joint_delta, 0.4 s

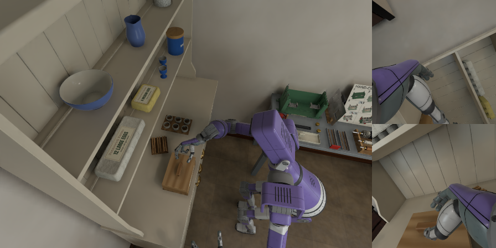R joints 90 24 -41 110 44 -70 87, 588 49 154, 11 82 -57, 99 -13 1, 50, tips 15 15 125, 24 79 126, 7 79 125, -10 40 66. L joints 19 37 67 120 105 -66 66, 390 419 223, 54 -84 11, -84 -53 12, 96, tips 15 12 123, 21 -106 124, 4 -106 125, -13 -107 122. Torso joints 335. Base. Camera 443 557 1197, 14 -58 -80, -97 -24 0

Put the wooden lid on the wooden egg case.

R508600570647491357634501t500500500i500500500m500500500r500500500 L500499500500500500499500 B500500500
